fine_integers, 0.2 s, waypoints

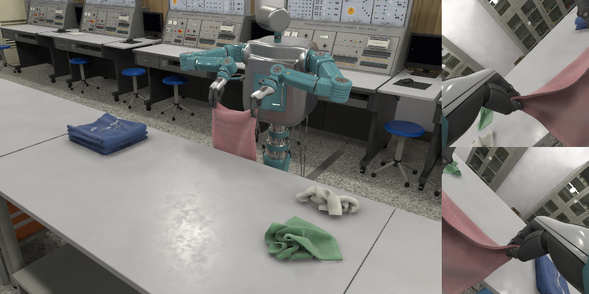R 494 -100 1016, 27 1 -96, 96 3 27, 0, tips 15 38 125, 22 50 125, 6 50 125. L 502 125 1015, 27 -3 -96, -96 10 -27, 0, tips 14 -39 125, 21 -47 124, 6 -47 124. Base. Camera 1874 938 1598, -73 -53 -42, -59 81 0
49442,-10030,101553,20469,21124,2860,0,1535,3830,12511,2195,4968,12549,618,4985,12531,50199,12510,101547,-19764,21842,-2971,0,1393,-3933,12469,2107,-4684,12449,555,-4745,12406,0,0,0

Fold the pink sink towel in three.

51875,-10150,98956,20154,20803,3358,0,1952,7569,10565,1768,2444,11176,481,3778,11795,52570,12392,98901,-19497,21533,-3551,41,1949,-7433,10539,1818,-2547,11194,490,-3759,11822,11,1,0
